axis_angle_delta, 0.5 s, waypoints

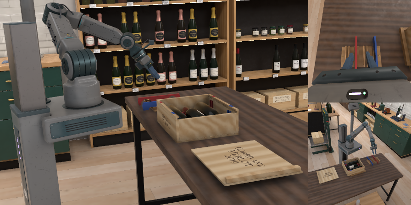R 508 185 972, 56 -16 -81, -22 -97 4, 38. Base. Camera -413 -1408 1306, 48 84 -25, 86 -50 -5

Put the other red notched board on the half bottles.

position: 1.6 1.6 -5.0; rotation: 0.42 -0.71 -0.56 4.6
base: 0.0 0.0 0.0
